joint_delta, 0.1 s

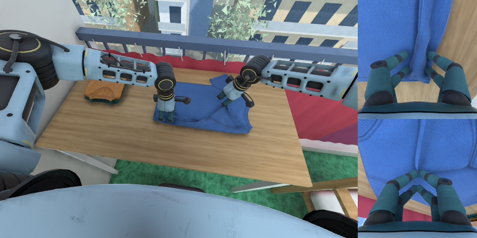R joints 93 37 -114 90 -91 54 102, 542 -139 39, 18 16 -97, -67 74 0, 0, tips 18 -5 132, 19 9 133, -19 3 133, -19 -6 132. L joints 92 31 -114 101 87 -67 70, 444 102 21, 0 0 -100, -100 0 0, 35, tips 19 26 131, 19 -26 131, -19 -25 131, -19 26 131. Torso joints 679. Base. Head 8 60. Camera 120 9 562, 49 7 -87, 14 -99 0

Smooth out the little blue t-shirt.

R497493492481505480488500t500529480i500458468m500461467r500539469 L501500500500501499500499t500500500i500500500m500500500r500500500 B500500500
